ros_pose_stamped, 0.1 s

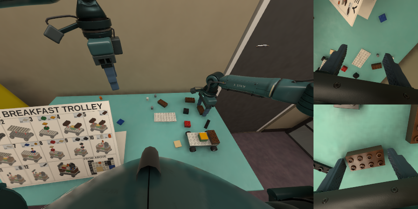R 524 -304 20, 0 0 -100, 100 2 0, 78. L 410 118 316, 0 0 -100, 96 29 0, 68. Base. Head -3 46. Camera 110 -4 500, 70 -4 -72, -5 -100 0
right_pose: {position: {x: 0.5242, y: -0.3036, z: 0.0200}, orientation: {x: -0.699, y: -0.715, z: 0.003, w: 0.000}}
right_gripper: {position: 0.0784}
left_pose: {position: {x: 0.4100, y: 0.1180, z: 0.3161}, orientation: {x: -0.596, y: -0.803, z: 0.000, w: 0.000}}
left_gripper: {position: 0.0676}
base: {forward: 0.0000, left: 0.0000, turn_left: 0.000}
head: {pan: -0.053, tilt: 0.798}

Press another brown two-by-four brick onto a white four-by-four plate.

right_pose: {position: {x: 0.5242, y: -0.3036, z: 0.0190}, orientation: {x: -0.699, y: -0.715, z: 0.002, w: 0.000}}
left_pose: {position: {x: 0.4099, y: 0.1180, z: 0.3161}, orientation: {x: -0.596, y: -0.803, z: 0.000, w: 0.000}}
base: {forward: 0.0001, left: 0.0000, turn_left: 0.000}
